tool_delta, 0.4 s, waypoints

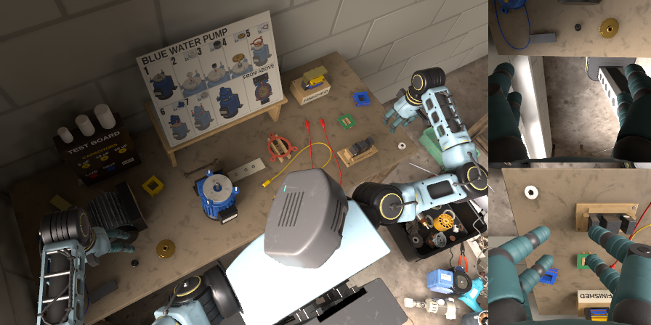R 552 1044 685, -1 100 -1, -87 -1 -49, 39, tips 19 -28 131, 19 27 131, -19 27 131, -19 -27 131. L -303 905 203, 0 100 0, 87 0 48, 112, tips 19 66 131, 19 -66 131, -19 -66 131, -19 66 131. Base. Camera 2009, 3 89 45, 100 -4 0

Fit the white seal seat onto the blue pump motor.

R521411621501500500501t500500500i500500500m500500500r500500500 L500500500
